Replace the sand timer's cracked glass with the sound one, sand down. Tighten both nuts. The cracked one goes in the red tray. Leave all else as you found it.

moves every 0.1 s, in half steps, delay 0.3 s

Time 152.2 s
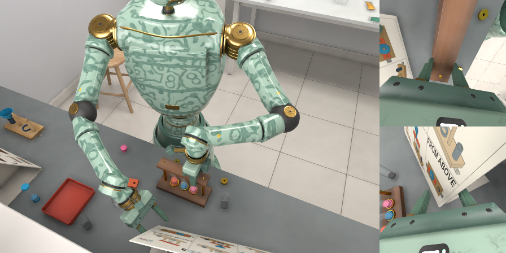C549 R471732345558573464447500415065e403679427 L501721385500600500544500590043e571668406

R506498539
R505500536500500500492
R505500536
R505500536
R503498534
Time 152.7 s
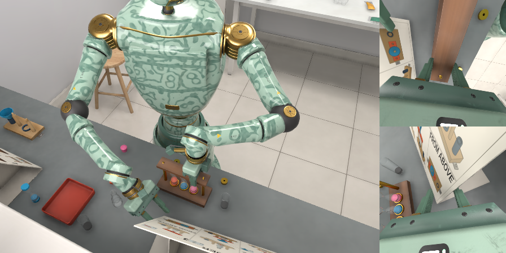C549 R472732355558573464447500415040e395680430 L501721385500600500544500590043e571668406

R504498530
R503500519
R502500509
hold
hold
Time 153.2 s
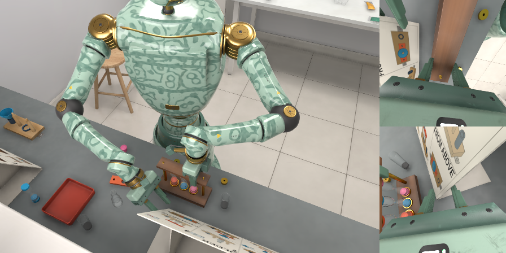C549 R473732364558573464447500415040e391681433 L501721385500600500544500590043e570668406

R500498500500500500510 L499486502
R498496501 L499474502
R490486506 L500466500
R480476511 L504464499
R472462519501498502500 L522460494
